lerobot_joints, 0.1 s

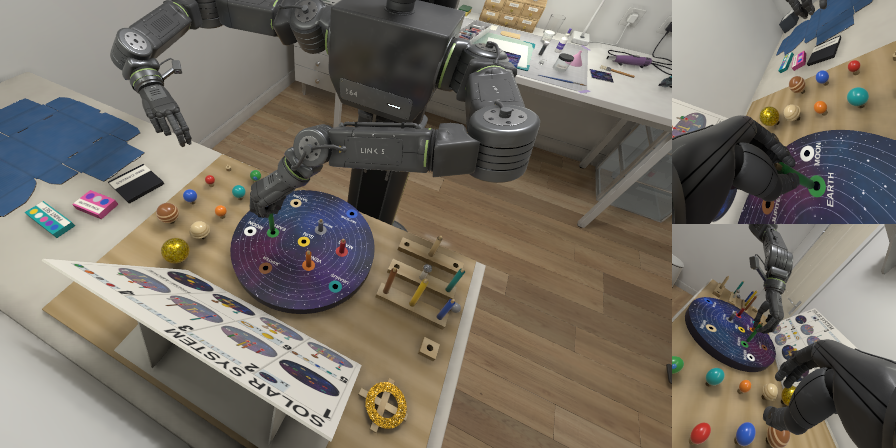R joints 56 89 -57 103 138 -56 -65, 453 -337 1012, 15 29 -95, 43 84 33, 30, tips 13 18 104, 20 60 105, 5 61 105, -8 34 55, -18 33 50. L joints 98 19 -105 102 69 -45 44, 494 -79 951, 1 -2 -100, -63 78 -2, 6, tips 12 -29 104, 17 -47 105, 4 -47 104, -8 -33 56, -18 -33 50. Torso joints 698. Base. Camera 847 221 1488, -57 -23 -79, -45 89 6
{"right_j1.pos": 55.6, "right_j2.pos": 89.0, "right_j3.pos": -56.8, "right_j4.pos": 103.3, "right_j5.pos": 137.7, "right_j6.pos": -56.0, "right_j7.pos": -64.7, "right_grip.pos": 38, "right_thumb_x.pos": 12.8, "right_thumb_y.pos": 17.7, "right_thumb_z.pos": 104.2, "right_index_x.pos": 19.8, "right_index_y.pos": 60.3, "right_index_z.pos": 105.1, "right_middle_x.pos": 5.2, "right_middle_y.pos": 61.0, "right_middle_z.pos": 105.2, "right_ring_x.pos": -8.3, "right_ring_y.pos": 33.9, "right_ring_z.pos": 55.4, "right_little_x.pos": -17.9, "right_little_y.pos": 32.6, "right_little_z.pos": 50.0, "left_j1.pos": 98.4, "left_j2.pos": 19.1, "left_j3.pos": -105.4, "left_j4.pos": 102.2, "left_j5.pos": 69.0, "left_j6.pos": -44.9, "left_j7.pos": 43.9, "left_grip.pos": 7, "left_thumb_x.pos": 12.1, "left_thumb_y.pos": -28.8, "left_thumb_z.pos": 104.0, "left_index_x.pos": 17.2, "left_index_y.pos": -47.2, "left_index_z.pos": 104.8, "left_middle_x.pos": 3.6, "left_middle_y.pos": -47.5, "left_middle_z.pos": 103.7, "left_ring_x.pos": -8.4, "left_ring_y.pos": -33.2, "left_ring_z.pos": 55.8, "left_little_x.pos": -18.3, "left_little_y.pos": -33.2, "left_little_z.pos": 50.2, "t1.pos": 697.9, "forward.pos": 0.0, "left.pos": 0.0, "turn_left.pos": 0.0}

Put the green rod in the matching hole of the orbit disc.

{"right_j1.pos": 55.6, "right_j2.pos": 88.9, "right_j3.pos": -56.8, "right_j4.pos": 103.3, "right_j5.pos": 137.7, "right_j6.pos": -56.0, "right_j7.pos": -64.7, "right_grip.pos": 38, "right_thumb_x.pos": 12.8, "right_thumb_y.pos": 17.4, "right_thumb_z.pos": 104.6, "right_index_x.pos": 20.6, "right_index_y.pos": 60.8, "right_index_z.pos": 105.6, "right_middle_x.pos": 5.7, "right_middle_y.pos": 61.0, "right_middle_z.pos": 105.3, "right_ring_x.pos": -8.5, "right_ring_y.pos": 34.1, "right_ring_z.pos": 55.5, "right_little_x.pos": -17.9, "right_little_y.pos": 32.2, "right_little_z.pos": 50.8, "left_j1.pos": 97.3, "left_j2.pos": 18.8, "left_j3.pos": -105.8, "left_j4.pos": 101.9, "left_j5.pos": 67.3, "left_j6.pos": -44.5, "left_j7.pos": 44.7, "left_grip.pos": 0, "left_thumb_x.pos": 11.3, "left_thumb_y.pos": -33.2, "left_thumb_z.pos": 102.7, "left_index_x.pos": 17.1, "left_index_y.pos": -46.5, "left_index_z.pos": 104.6, "left_middle_x.pos": 3.8, "left_middle_y.pos": -44.3, "left_middle_z.pos": 102.1, "left_ring_x.pos": -8.4, "left_ring_y.pos": -33.2, "left_ring_z.pos": 55.8, "left_little_x.pos": -18.1, "left_little_y.pos": -33.2, "left_little_z.pos": 50.2, "t1.pos": 697.9, "forward.pos": 0.2, "left.pos": 0.0, "turn_left.pos": 0.0}
